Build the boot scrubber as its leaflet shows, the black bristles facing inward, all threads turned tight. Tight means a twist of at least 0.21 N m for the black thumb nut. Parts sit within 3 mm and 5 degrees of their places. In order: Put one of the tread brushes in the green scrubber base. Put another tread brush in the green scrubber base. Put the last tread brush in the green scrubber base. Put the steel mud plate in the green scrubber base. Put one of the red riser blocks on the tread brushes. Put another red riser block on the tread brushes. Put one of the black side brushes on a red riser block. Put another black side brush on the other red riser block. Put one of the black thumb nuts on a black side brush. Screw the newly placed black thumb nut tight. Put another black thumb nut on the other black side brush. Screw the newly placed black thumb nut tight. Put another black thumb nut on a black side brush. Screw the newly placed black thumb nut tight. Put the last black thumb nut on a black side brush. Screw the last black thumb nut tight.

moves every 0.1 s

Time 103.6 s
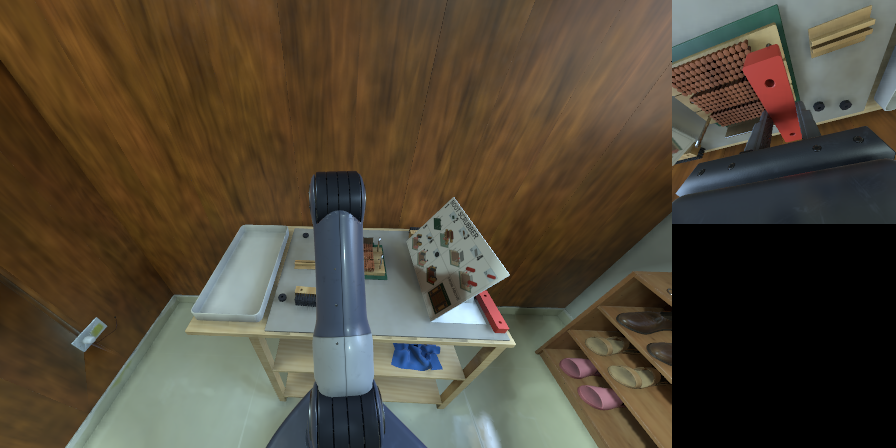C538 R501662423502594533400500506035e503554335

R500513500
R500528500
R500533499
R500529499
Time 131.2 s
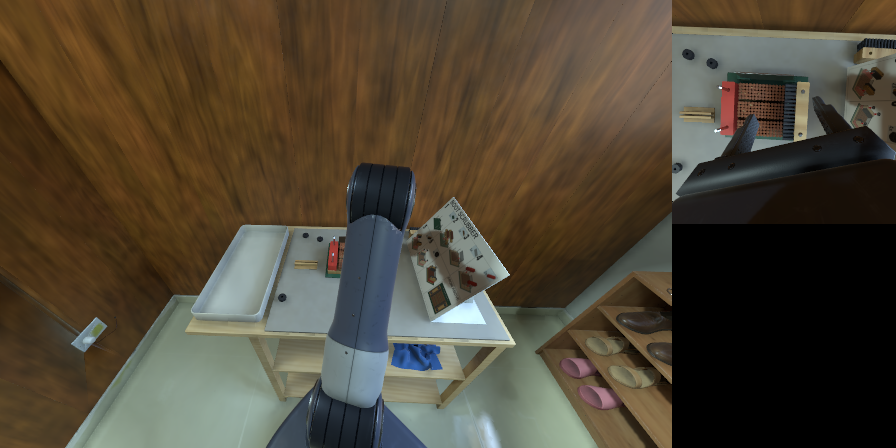C538 R539636422500590543594486530084e518546322

R470455503499473490500
R469458503499471491500
R467460504498469491500
R466463504498468491500
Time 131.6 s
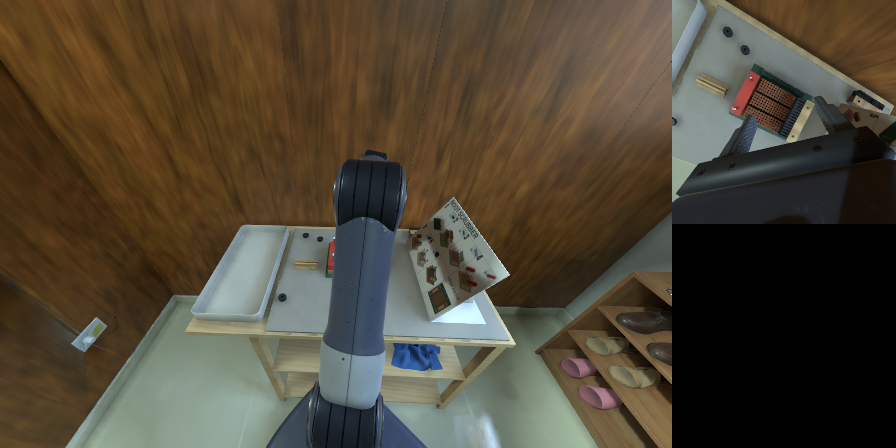C538 R525617424495591540569475567084e513543319

R467466503498468492500
R471472502498469493500
R480483501498475496500
R489490501499482498500
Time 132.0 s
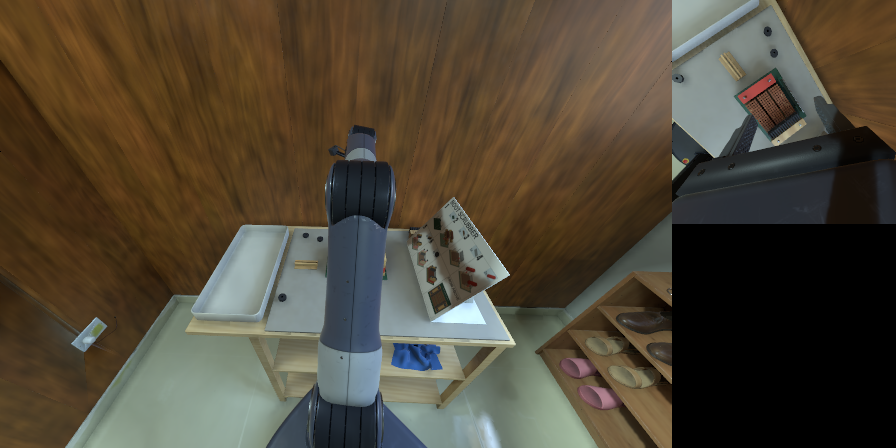C538 R513606425487593533531472591084e511544321

R496496500500491499500
hold
hold
hold
R500499499 B499499500
